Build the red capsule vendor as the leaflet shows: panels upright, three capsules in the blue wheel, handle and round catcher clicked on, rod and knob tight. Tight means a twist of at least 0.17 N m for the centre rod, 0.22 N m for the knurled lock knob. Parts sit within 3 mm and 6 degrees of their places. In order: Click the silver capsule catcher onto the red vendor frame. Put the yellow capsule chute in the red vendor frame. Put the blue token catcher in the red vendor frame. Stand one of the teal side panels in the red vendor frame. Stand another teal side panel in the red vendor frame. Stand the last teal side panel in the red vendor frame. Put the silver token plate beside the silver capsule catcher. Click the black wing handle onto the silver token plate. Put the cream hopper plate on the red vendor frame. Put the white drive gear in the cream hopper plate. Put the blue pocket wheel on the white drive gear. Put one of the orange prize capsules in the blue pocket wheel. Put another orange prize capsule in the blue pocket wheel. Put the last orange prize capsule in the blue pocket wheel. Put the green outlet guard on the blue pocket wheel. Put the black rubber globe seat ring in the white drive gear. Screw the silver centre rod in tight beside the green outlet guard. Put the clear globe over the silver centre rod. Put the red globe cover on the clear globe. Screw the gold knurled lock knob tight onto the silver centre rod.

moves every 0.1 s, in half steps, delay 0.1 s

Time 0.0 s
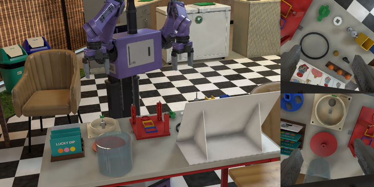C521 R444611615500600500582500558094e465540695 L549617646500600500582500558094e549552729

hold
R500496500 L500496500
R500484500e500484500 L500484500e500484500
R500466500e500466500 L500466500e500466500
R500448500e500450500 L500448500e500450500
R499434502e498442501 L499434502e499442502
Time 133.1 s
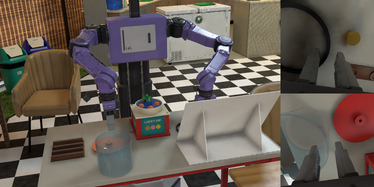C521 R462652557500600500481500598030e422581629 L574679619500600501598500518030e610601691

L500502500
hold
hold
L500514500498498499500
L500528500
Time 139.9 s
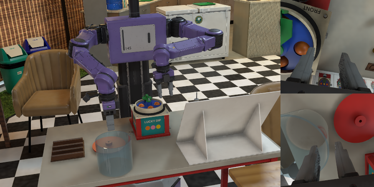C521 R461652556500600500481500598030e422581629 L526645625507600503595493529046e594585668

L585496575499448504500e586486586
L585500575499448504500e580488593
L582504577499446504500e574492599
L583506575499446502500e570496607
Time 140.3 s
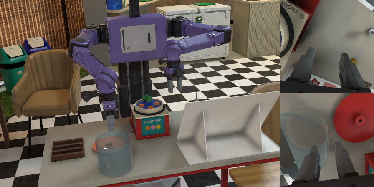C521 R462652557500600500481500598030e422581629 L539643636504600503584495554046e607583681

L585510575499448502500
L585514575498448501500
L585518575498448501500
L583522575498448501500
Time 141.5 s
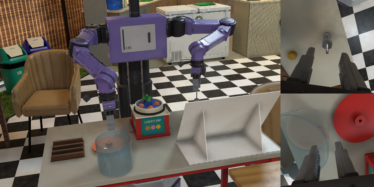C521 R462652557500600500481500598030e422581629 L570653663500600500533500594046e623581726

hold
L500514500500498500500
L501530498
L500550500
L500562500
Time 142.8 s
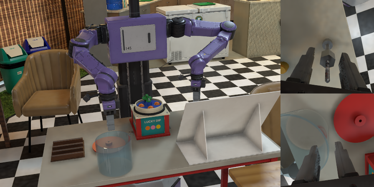C521 R462652557500600500481500598030e422581629 L570672663500600500532500595046e623586721

hold
L500500500500500500460
L500500500500500500460
L500500500500500500466
hold
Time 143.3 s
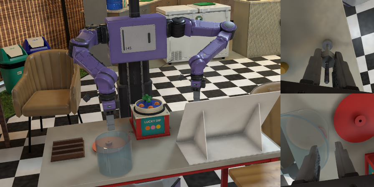C521 R462652557500600500481500598030e422581629 L570672663500600500532500595023e623586721

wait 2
L500482500
L495460496
L474432482500498500500
L449416467500496500500
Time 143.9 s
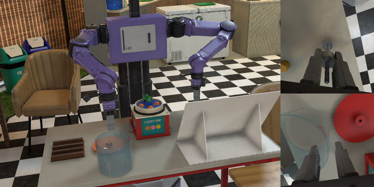C521 R462652557500600500481500598030e422581629 L570669663500600499532501595022e623586721

L425408448500494500500
L411410440502494501500
L404412434502494501500e469486379
L400416433500494500500e456484374
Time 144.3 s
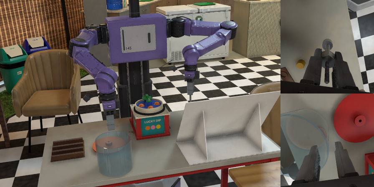C521 R462652557500600500481500598030e422581629 L558655655500600500529500596022e622584711

L397418430500492500500e451476376
L395422429
L393424429499492502500e425438382
L394426427499492502500e417406394
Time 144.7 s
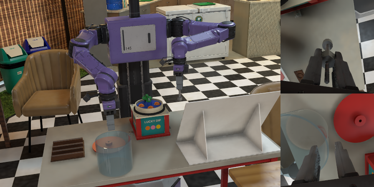C521 R462652557500600500481500598030e422581629 L543642644500600500526500597022e614580691

L394428427498492501500e404390405
L394430427498492499500e396394417
L392432426498492499500e389408428
L390436426499492502500e382418438
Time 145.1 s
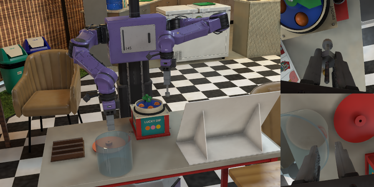C521 R461652557500600500481500598030e422581629 L526631632500600500521500598022e600565675

L388444423499492502500e373420448
L394458427499492502500e369424462
L417484442498494501500e389442473
L443508459e421464486
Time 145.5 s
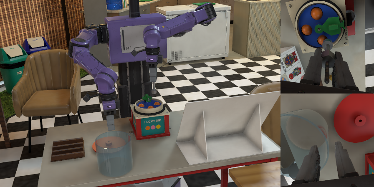C521 R462652556500600500481500598030e422581629 L509623621500600501517499599022e580552665

L471516477e456482494
hold
hold
hold
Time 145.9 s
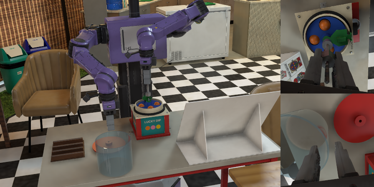C521 R461652557500600500481500598030e422581629 L503624617500600500516500599022e570548663

hold
hold
L502510501
L504518501e494498498
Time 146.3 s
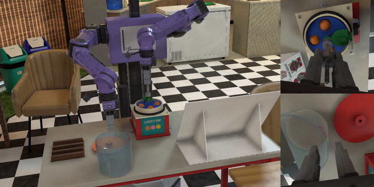C521 R461652557500600500481500598030e422581629 L503624617500600500516500599022e570548663

L504524501e490494499
L502522501e487490501
L499516502499500498500e490494499
Le494496500
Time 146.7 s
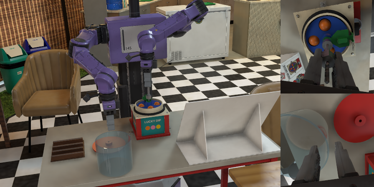C521 R462652557500600500481500598030e422581629 L504628617500600500516500599022e569547663

hold
hold
hold
L500506500
L500512500500504500500e492494500
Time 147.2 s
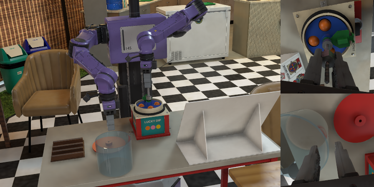C521 R462652557500600500481500598030e422581629 L504629617501600499516501599022e568547663

L500512500500532500500e494498498
L500506500500564500500e505510497
L500504500500600500500
L500504500501622498500e524542488
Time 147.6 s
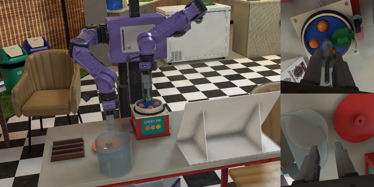C521 R461652557500600500481500598030e422581629 L503630617500600499534501594022e568547663

L502504501501636498500
L502504501501640498500e525554486
L502504501501642498500
L502504501501642498500e520560487
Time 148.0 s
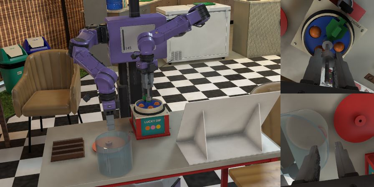C521 R461652557500600500481500598030e422581629 L503630617500600499588500548022e571553661

L502504501501644498500
L500504500501644498500e515556490
L502504501501644498500
L502504501501642498500e510554493
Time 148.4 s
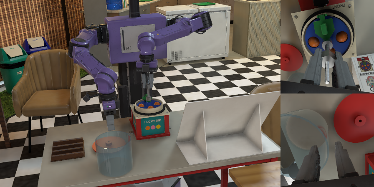C521 R461652557500600500481500598030e422581629 L503630617500600499596500473022e575561660

L502504501501642498500
L502504501501644498500e504558493
L502504501501644498500
L502504501501644498500e503554497
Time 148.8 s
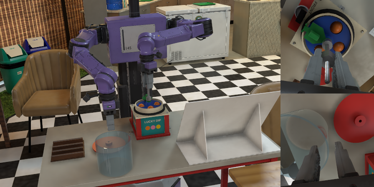C521 R461652557500600500481500598030e422581629 L503630617500600500550500413022e576569659

L502504501501642498500
Re500502500 L502504501501642498500e501552498
L502504501501642498500
L502504501499644498500e494552498
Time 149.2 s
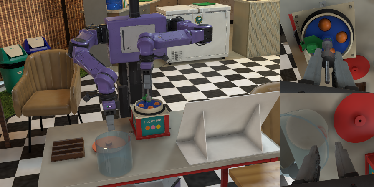C521 R461652557500600500481500598030e422581629 L503630617500600500475500403022e577577658

L502504501498644499500
L502504499498644499500e495556503
L502506499500644500500
L502506499498644499500e489554503
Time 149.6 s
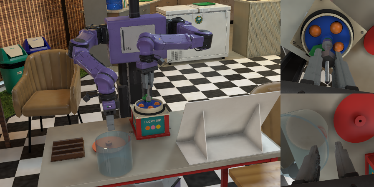C521 R461652557500600500481500598030e422581629 L503630617500600500414500449022e576584658

L502506499498642499500
L502506499498640499500e486552505
L502506499500632500500
L501506498500618500500e486548506
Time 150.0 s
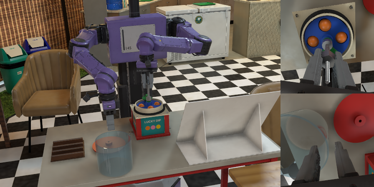C521 R461652557500600500481500598030e422581629 L503630617500600500403500523022e574591659

L501506498498582499500
hold
hold
hold
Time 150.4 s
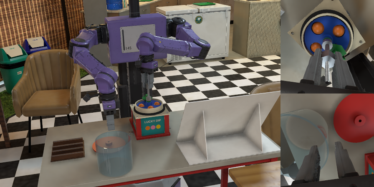C521 R462652557500600500481500598030e422581629 L503630617500600500421500561022e573596659

hold
hold
L501506498500500500514
hold
hold
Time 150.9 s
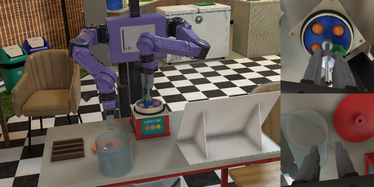C521 R462652557500600500481500598030e422581629 L503630617500600500422500563031e572597659

hold
L501498502498496499500
L501498502498468499500
L502500501498436499500e509482498
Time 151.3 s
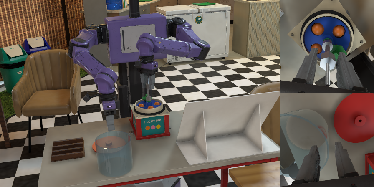C521 R461652557500600500481500598030e422581629 L503631617500600500422500562036e572597659

L500500500500400500500
L500500500499378502500e512462495
L500498500499366502500
L500498500499360502500e513458497
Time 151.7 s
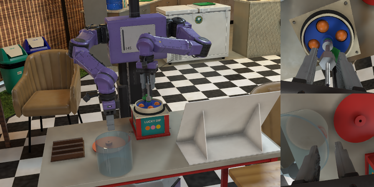C521 R461652556500600500481500598030e422581629 L504631617500600500403500523036e574593659

L500498500500360500500
L500500500500358500500e507456498
L500500500500358500500
L500500500499358502500e506456500
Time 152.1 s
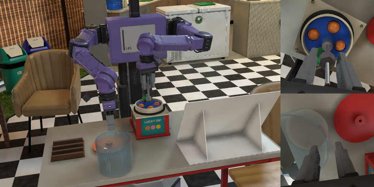C521 R462652557500600500481500598030e422581629 L503631617500600499414500450036e576585658

L500500500499358502500
L500500500499358502500e502454501
L502498501500358500500e498456499
L500498500502358501500
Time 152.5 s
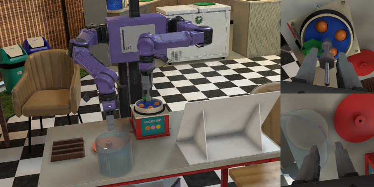C521 R462652557500600500481500598030e422581629 L503631617500600499474499403036e577578658

L500498500502358501500e499452504
L500500500499358502500
L500500500499358502500e495454505
L500498500500358500500
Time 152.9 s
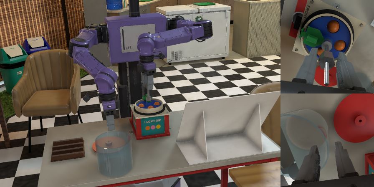C521 R461652557500600500481500598030e422581629 L503631617500600500549500413036e576570659

L499500502500358500500e490454506
L500498500500358500500
L500500500499358502500e490454507
L502498501499360502500
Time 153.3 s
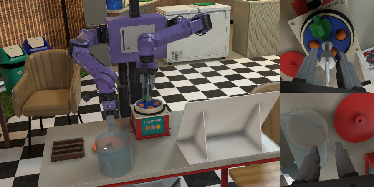C521 R461652557500600500481500598030e422581629 L503631617500600500596500472036e574562659

L502500501499360502500e485454510
L500498500500358500500
L500500500500358500500e476452512
L500498500500360500500
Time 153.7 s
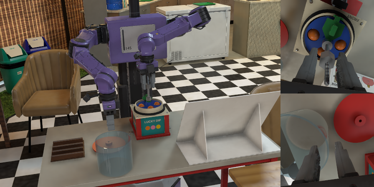C521 R462652557500600500481500598030e422581629 L504631617500600500588500547036e572554661

L500500500500370500500e476456512
L500498500499384502500e466446518
L500498500499420502500
hold
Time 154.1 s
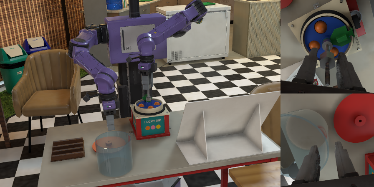C521 R461652557500600500481500598030e422581629 L503631617500600500535500594036e567547663

L500500500500482500500
L502500501500494500464
hold
hold
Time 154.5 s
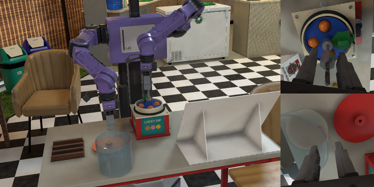C521 R461652557500600500481500598030e422581629 L503631617500600500515500599028e565543664

hold
L500500500500506500500
L500500500500534500500
L500500500500566500500
L500500500500600500500e524534488
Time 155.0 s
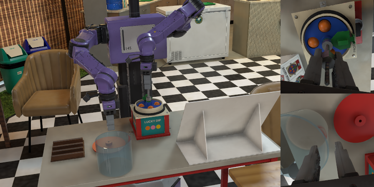C521 R461652557500600500481500598030e422581629 L503631617500600500519500598022e565543664

L500500500501622498500
L500500500501634498500e533550486
L500500500501638498500
L500500500501640498500e527554487
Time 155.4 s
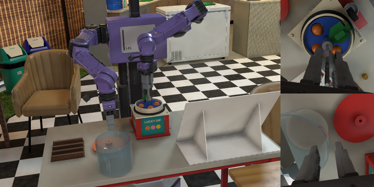C521 R462652556500600500481500598030e422581629 L503631617500600500571500570022e569549662

L502500501501642498500
L502500501500642500500e522552489
L502500501500642500500e519552491
L500500500500642500500
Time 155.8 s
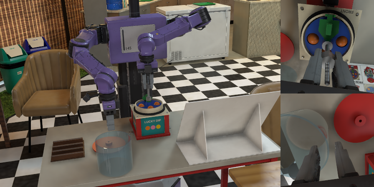C521 R461652556500600500481500598030e422581629 L503631617500600500600500501022e573557660

L502500501500642500500e513554491
L502500501500642500500
L502500501500642500500e512552495
L502500501498642499500e509550496
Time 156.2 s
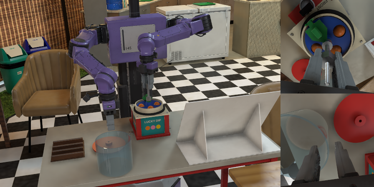C521 R461652556500600500481500598030e422581629 L503631617500600500572500431022e575565659

L502500501498642499500e504550495
L502500501498642499500e505550497
L502500501500642500500
Re500502500 L502500501500642500500e501550498
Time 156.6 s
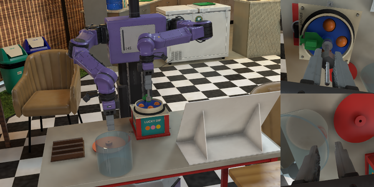C521 R461652556500600500481500598030e422581629 L503631617500600500503500400022e576573658

L502500501500642500500
L502500501500642500500e494552498
L502500501500642500500
L502502501500640500500e495552503
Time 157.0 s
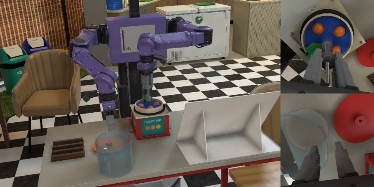C521 R461652557500600500481500598030e422582629 L503631617500600500432500427022e576580658

L502502501500642500500
L502502501500642500500e491550504
L502502501500640500500
L502502501500630500500e487544503
